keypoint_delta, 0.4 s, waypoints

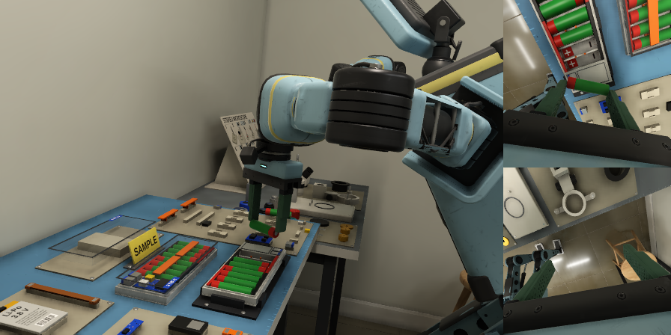R 476 136 1644, 0 100 0, 40 0 92, 110. L 54 260 867, 0 100 0, -68 0 74, 64. Base. Camera 341, 2 18 98, 100 -9 0

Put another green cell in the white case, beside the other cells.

R500500500 L485509454482501466516501534 B500500500
